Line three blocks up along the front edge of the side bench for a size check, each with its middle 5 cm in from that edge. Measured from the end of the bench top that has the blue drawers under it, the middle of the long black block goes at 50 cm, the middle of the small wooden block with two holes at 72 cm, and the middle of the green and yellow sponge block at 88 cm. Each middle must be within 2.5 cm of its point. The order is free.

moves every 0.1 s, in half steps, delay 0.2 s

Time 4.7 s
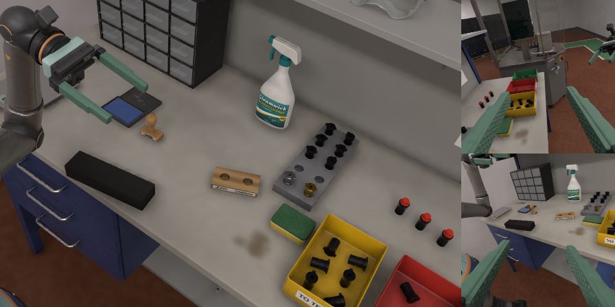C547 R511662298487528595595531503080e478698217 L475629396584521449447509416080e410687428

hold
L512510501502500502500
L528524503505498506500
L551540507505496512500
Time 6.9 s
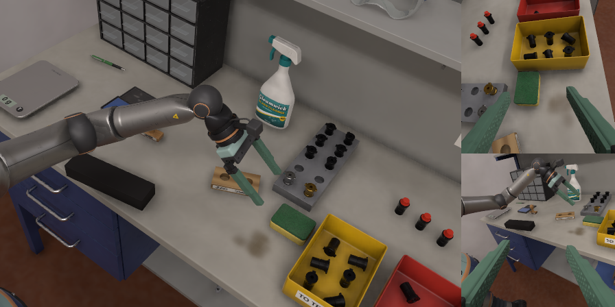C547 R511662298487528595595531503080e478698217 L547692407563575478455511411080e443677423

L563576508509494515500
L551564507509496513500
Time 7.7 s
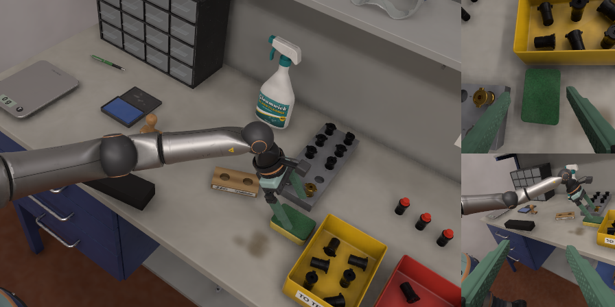C547 R511662298487528595595531503080e478698217 L565714410551586489458514410080e465673406

hold
L502518502500498500500
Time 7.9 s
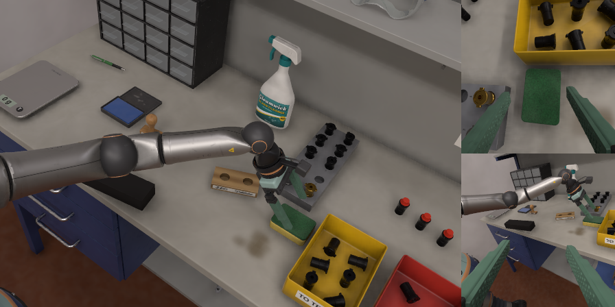C547 R511662298487528595595531503080e478698217 L565714410550586489458514410080e465673406

L506538501500496500500
L506546499
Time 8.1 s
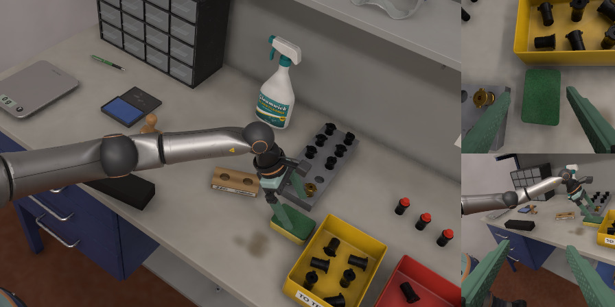C547 R511662298487528595595531503080e478698217 L565715410551586489458514410080e465673406

L506542499
L504536500
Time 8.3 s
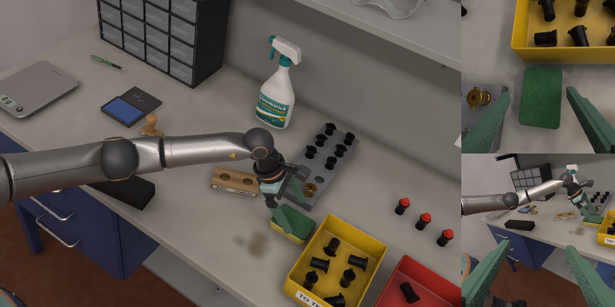C547 R511662298487528595595531503080e478698217 L566720410550586490459514410080e465674405

L502532500
L500518500
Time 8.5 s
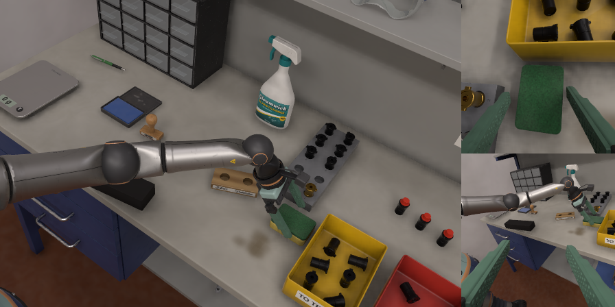C547 R511662298487528595595531503080e478698217 L566723410550586490459514410080e466675403

L500506500
hold
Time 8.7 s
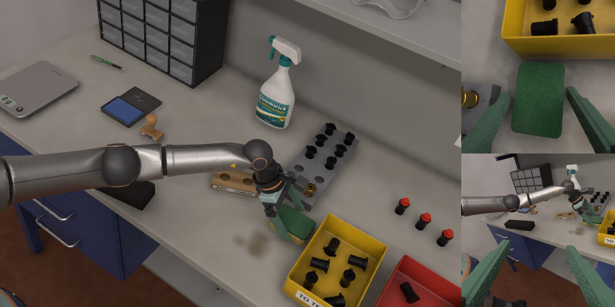C547 R511662298487528595595531503080e478698217 L566727410550586490459514410080e466676402

L502500500500498500471
hold
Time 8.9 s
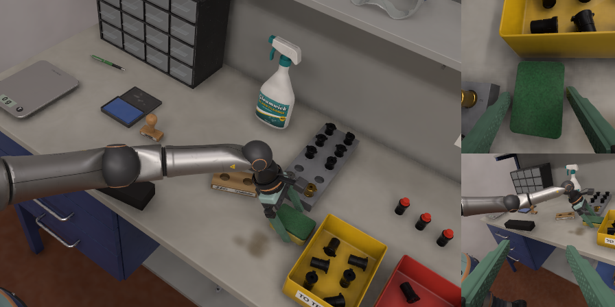C547 R511662298487528595595531503080e478698217 L566728410550586490459514410080e466677402

L500498498
hold
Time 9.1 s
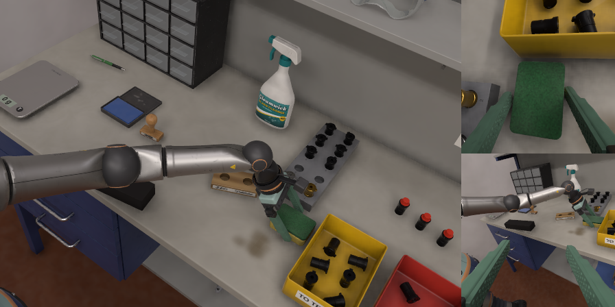C547 R511662298487528595595531503080e478698217 L566728410550586491460514409071e466677402

hold
hold
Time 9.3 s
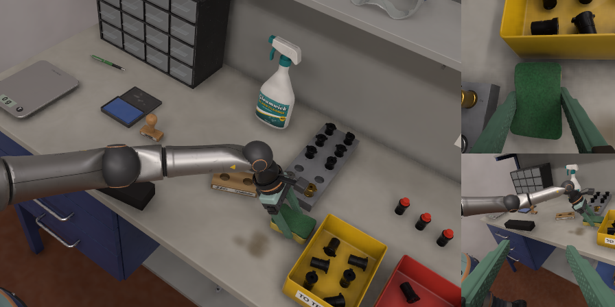C547 R511662298487528595595531503080e478698217 L566727410551586491460514409054e466677402

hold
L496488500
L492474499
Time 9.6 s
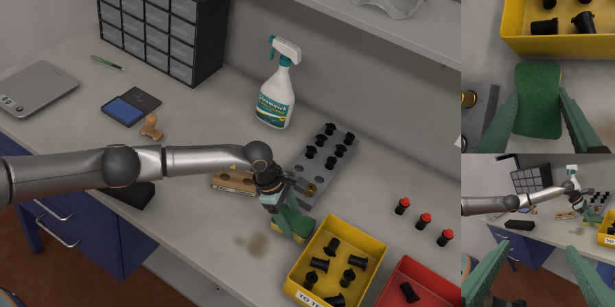C547 R511662298487528595595531503080e478698217 L566727410551586491460514409053e466677402

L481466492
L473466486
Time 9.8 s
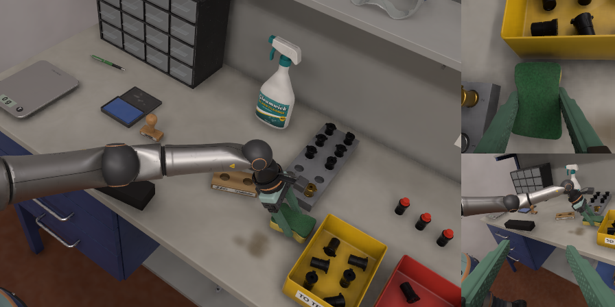C547 R511662298487528595595531503080e478698217 L566726410551586491460514409053e466677403

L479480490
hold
